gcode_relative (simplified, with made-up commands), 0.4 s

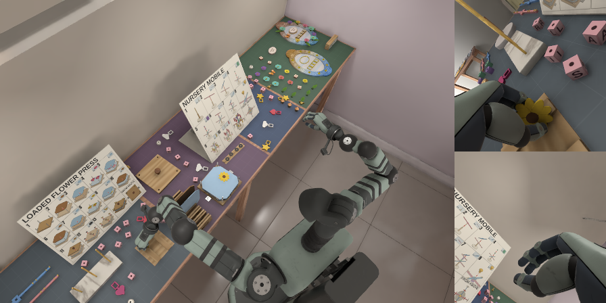R 420 -372 386, 71 0 -70, 70 0 71, 8, tips 12 29 104, 20 50 105, 5 49 105, -8 34 56. L 522 436 23, 0 0 -100, 24 -97 0, 7, tips 13 -27 104, 20 -47 106, 5 -46 105, -8 -34 55. Base. Camera 29 432 1407, 40 -36 -84, -62 -78 4

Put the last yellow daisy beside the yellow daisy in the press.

T2 G91 G1 X0.3 Y-2.1 Z0.3 A0.0 B0.0 C0.0 S0.0
T2 M100 (thumb) 0.1 -2.3 0.0
T2 M100 (index) -0.2 2.7 -0.9
T2 M100 (middle) -0.4 2.3 -1.1
